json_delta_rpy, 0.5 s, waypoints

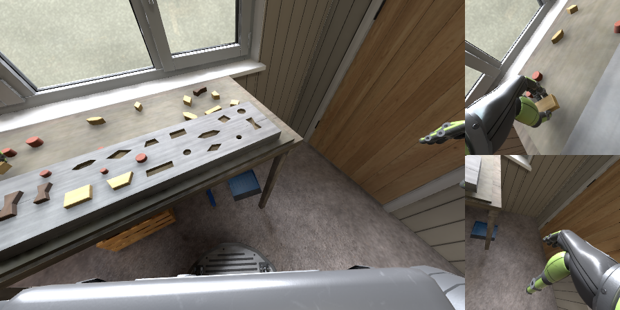R 277 -469 161, 1 0 -100, 99 -16 1, 96, tips 15 -12 123, 21 106 124, 4 106 125, -13 107 122, -28 104 102. L 379 683 59, 1 0 -100, -100 4 -1, 25, tips 15 -26 125, 25 -65 126, 6 -66 125, -10 -40 61, -21 -39 55. Base. Head -2 51. Camera 95 -2 425, 63 -3 -78, -4 -100 0

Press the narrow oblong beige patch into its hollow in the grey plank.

{"right": {"position": {"x": -0.1, "y": -0.3, "z": -0.1}, "rotation": {"roll": 0.1, "pitch": 0.1, "yaw": 0.0}}, "left": {"position": {"x": 18.5, "y": -83.6, "z": 55.0}, "rotation": {"roll": -0.4, "pitch": 0.8, "yaw": 4.7}, "grip": 0.11, "thumb": {"thumb_x": 4.1, "thumb_y": -35.7, "thumb_z": -14.5}, "index": {"index_x": -3.0, "index_y": 18.8, "index_z": -6.2}, "middle": {"middle_x": -0.7, "middle_y": 17.0, "middle_z": -7.0}, "ring": {"ring_x": 0.0, "ring_y": -1.0, "ring_z": -3.0}, "little": {"little_x": -0.4, "little_y": -1.1, "little_z": -3.1}}, "base": {"forward": 0.1, "left": 0.1, "turn_left": 0.0}}
